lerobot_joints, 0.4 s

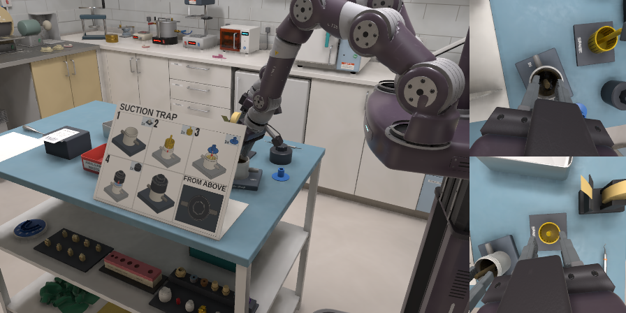R joints 5 32 46 77 -4 0 4, 550 -229 122, 43 -3 -90, -8 -100 0, 44. L joints -28 55 10 96 -2 -7 1, 508 -49 99, 38 -20 -90, -48 -88 0, 33. Torso joints 857. Base. Camera 253 1008 613, 22 -87 -43, -97 -26 3
{"right_j1.pos": 4.6, "right_j2.pos": 32.0, "right_j3.pos": 45.7, "right_j4.pos": 77.1, "right_j5.pos": -3.6, "right_j6.pos": -0.4, "right_j7.pos": 3.6, "right_grip.pos": 47, "left_j1.pos": -27.9, "left_j2.pos": 54.9, "left_j3.pos": 10.4, "left_j4.pos": 96.0, "left_j5.pos": -1.6, "left_j6.pos": -6.9, "left_j7.pos": 1.0, "left_grip.pos": 35, "t1.pos": 857.0, "forward.pos": 0.0, "left.pos": 0.0, "turn_left.pos": 0.0}

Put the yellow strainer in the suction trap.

{"right_j1.pos": 4.6, "right_j2.pos": 33.5, "right_j3.pos": 47.1, "right_j4.pos": 74.2, "right_j5.pos": -2.8, "right_j6.pos": -0.3, "right_j7.pos": 2.8, "right_grip.pos": 47, "left_j1.pos": -28.0, "left_j2.pos": 55.0, "left_j3.pos": 10.3, "left_j4.pos": 95.9, "left_j5.pos": -1.5, "left_j6.pos": -6.8, "left_j7.pos": 0.9, "left_grip.pos": 0, "t1.pos": 856.9, "forward.pos": -0.2, "left.pos": 0.0, "turn_left.pos": 0.0}
